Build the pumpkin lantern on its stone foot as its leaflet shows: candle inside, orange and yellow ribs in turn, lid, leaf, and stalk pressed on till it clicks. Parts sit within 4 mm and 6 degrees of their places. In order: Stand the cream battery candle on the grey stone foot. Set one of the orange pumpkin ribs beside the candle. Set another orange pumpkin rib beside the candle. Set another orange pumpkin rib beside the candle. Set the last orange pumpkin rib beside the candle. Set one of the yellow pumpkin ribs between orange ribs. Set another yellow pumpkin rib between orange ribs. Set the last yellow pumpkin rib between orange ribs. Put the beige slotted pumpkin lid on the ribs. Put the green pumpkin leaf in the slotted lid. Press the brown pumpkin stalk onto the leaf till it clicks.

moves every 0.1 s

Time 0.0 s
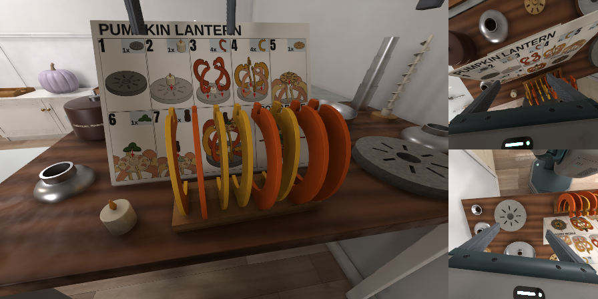C535 R584495317500600500400500507128e616469250 L488501326500600500600500493128e419475298

R499499499 L499499499
R499498499
R499496499e500497502 L499496499e501497501
R499492499e500493501 L500492499e501494501
R499488499e500488501 L500488499e500489501
R500483499e500484501 L500484499e500485501
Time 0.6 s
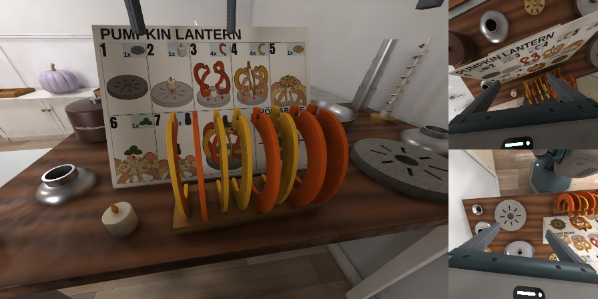C535 R584495318500600500400500507128e615469250 L488501326500600500600500493128e419475298

R500479499e500480501 L499480499e500481501
R499475499e500476502 L499475499e500477501
R499471499e499473502 L499471499e501474501
R499467498e498471503 L499467498e502472501
R499465498e497471503 L499465499e503471500
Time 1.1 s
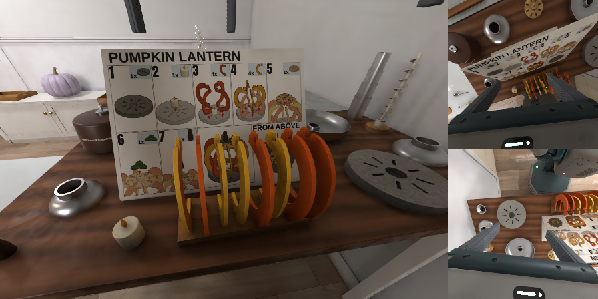C535 R585494317500600500400500507128e615470250 L488500326500600500600500493128e419476298

R499467499e498471503 L499467499e502472500
R499469499e498472503 L499469499e502472501
R499471499e499472502 L499471499e501473501
R499471499e500472502 L499471499e501473501
R499471499e500472502 L499471499e500472501
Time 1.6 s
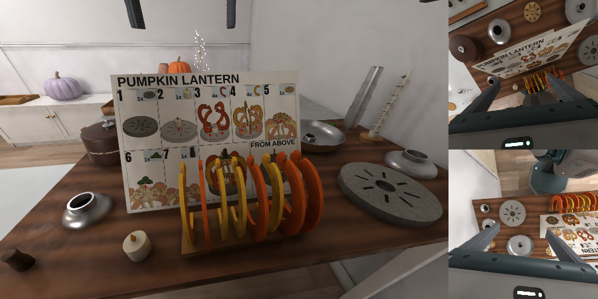C535 R584493317500600500400500507128e615470251 L488499326500600500600500493128e420475298

R499470499e500471502 L499471498e500472501
R500471499e500472502 L499472498e500472501
R500471499e500472502 L499471499e500473501
R499472499e500472502 L499472499e500473502
R499470499e499471502 L499470499e501472502
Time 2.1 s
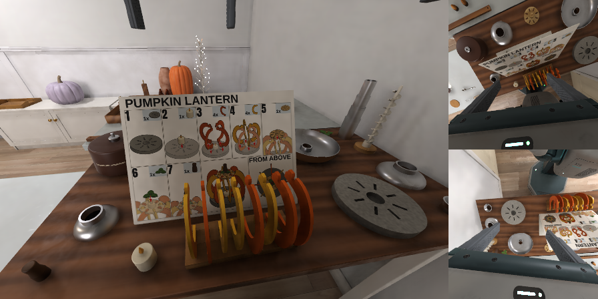C535 R585493317500600500400500507128e615470251 L488499326500600500600500493128e420475298

R499471499e500471501 L499471499e500472502
R499469499e499471502 L499470499e501471501
R499470498e500471502 L499471499e501472501
R499471498e500472502 L500471499e501472501
R499472498e500472502 L500472498e500473501
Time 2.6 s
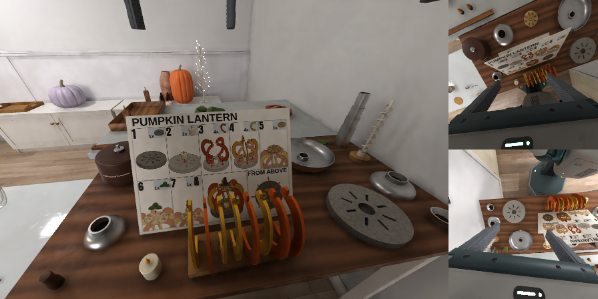C535 R584493317500600500400500507128e615470251 L488499326500600500600500493128e420475298

R499471499e499472502 L499470498e501472501
R499470499e499472502 L499471498e500473501
R499471499e499472502 L499471499e500473501
R499472499e500472502 L499472499e500473502
R499471499e500472502 L499471499e501472502
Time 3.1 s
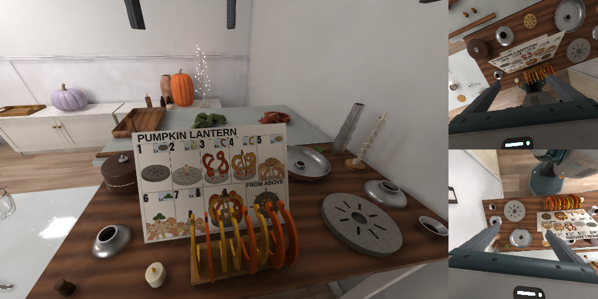C535 R584493317500600500400500507128e615470251 L488499326500600500600500493128e420475298

R499471499e500472502 L499471499e500472502
R499470498e500471502 L499471499e500472501
R499470498e499471502 L499470499e501472501
R499469498e499471502 L499470499e501472501
R499470499e499471502 L499470498e501472501
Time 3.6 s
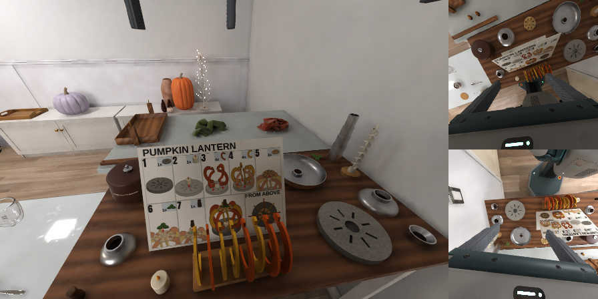C535 R584493317500600500400500507128e615470251 L488499326500600500600500493128e420475298

R499470499e499471502 L499471498e501472501
R499471499e500472502 L499471498e500473502
R499471499e500472502 L499471499e501472502
R499470498e500472502 L499471499e501472502
R499471499e500472502 L499471499e501472501
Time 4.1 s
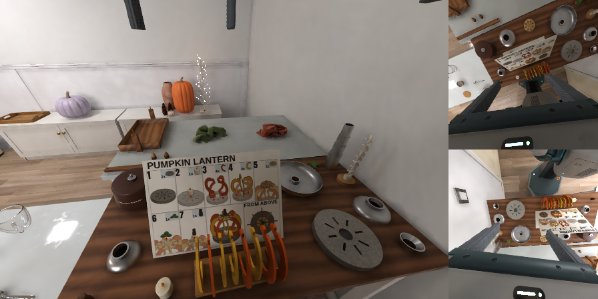C535 R584493317500600500400500507128e615470251 L488500326500600500600500493128e420475298

R499471498e499472502 L499471498e501472501
R499471499e499472502 L499471498e501473501
R499471498e499472502 L499472498e500473502
R499472499e500472502 L499472499e500473502
R499474499e501472501 L499474499e499473502
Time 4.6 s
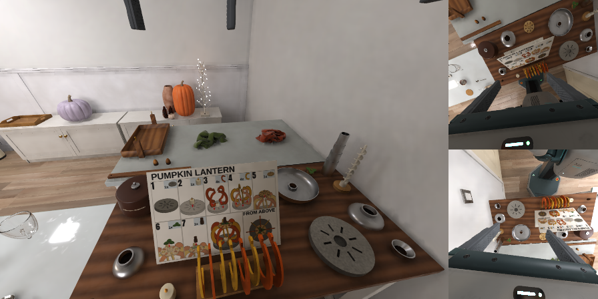C535 R584493317500600500400500507128e615470250 L488500325500600500600500493128e420475298

R499477499e503473500 L499477499e497474502
R499481498e502478501 L499481499e498478502
R499485498e502484501 L499485499e499484502
R499489498e500490502 L499490499e500491502
hold
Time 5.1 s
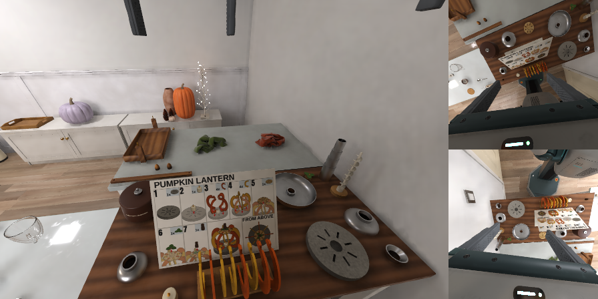C535 R584495317500600500400500507128e616469250 L488501326500600500600500493128e419475298

hold
L499498498
hold
hold
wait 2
B496503503
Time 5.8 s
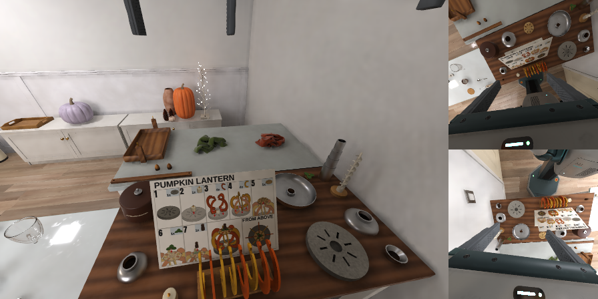C535 R584495317500600500400500507128e616469250 L488501325500600500600500493128e419475298

B486510510
B473519519
B461527526
B455531531
B454532531
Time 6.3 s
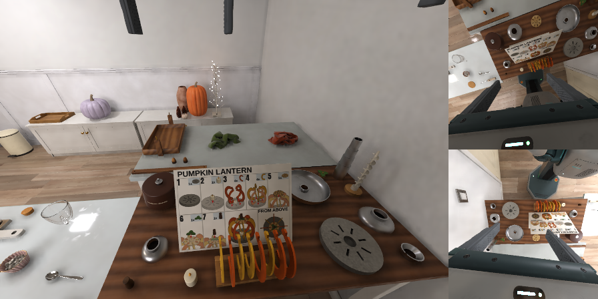C535 R583495316500600500400500507128e615468248 L487501324500600500600500493128e417474296

B460528528
B471521520
B485510511
hold
hold
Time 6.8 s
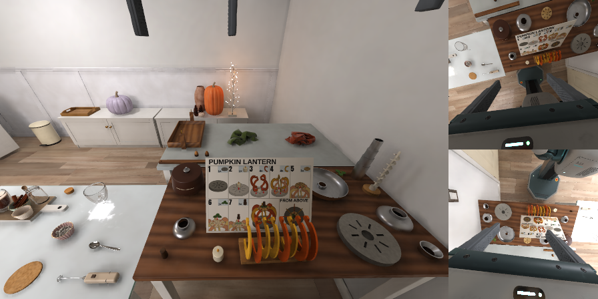C535 R585495318500600500400500507128e617469252 L488501326500600500600500493128e421475299

hold
hold
hold
hold
hold
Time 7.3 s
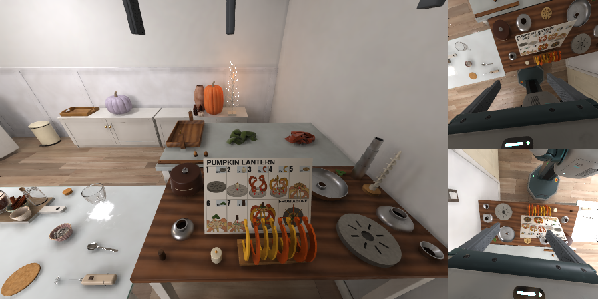C535 R584494317500600500400500507128e616469250 L487501325500600500600500493128e419475298

hold
hold
hold
hold
hold
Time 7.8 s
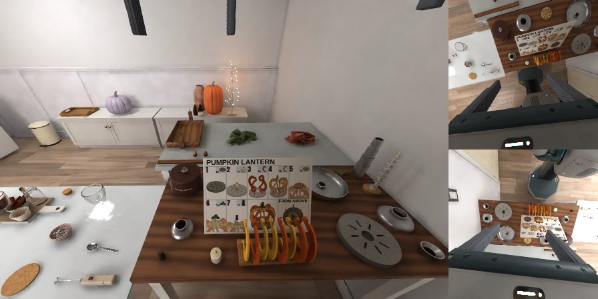C535 R584495317500600500400500507128e615469250 L488501325500600500600500493128e418475297

R494505497500500500460e504504506 L492503498
R489514499500501500460e510509510 L486509500
R479530500500502500460e519516516 L471519501500499500500
R468545500500504500471e525522523 L457527502500497500500
R458558498500508500500e525525528 L442536501500494500500
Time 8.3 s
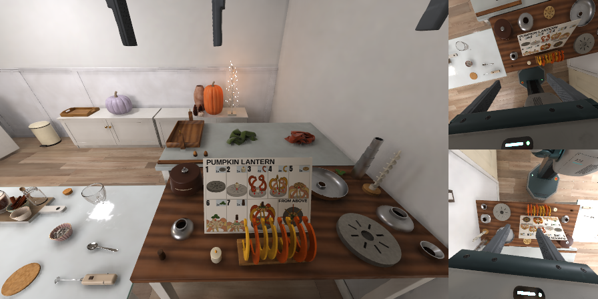C535 R579502317500600500400500509066e620473253 L481506326500600500600500494128e410478298

R451567497500512500500e518521527 L433542501500491500500
R448572496500516501500e511518528 L427546501500489500500
R446574496500519501500e504515531 L425548501500487500500
R447575496500522501500e498513534 L425549501500487500500
R447576497500523501500e488506533 L426549501500486500500
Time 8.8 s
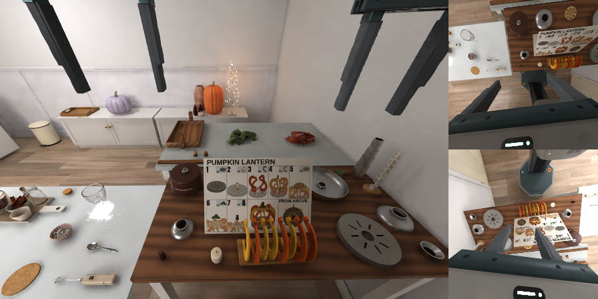C535 R560531317501600500405501530066e625479265 L453524327500600500600500509128e383491293

R447576497500523501500e479499530 L427549501500487500500
R447576497500523501500e470494529 L427548501500487500500
R447576496500523501500e461491531 L427548501500487500500
R448576496500524501500e454491534 L428549501500487501500
R448576497501524501500e446491537 L429551501500486501500
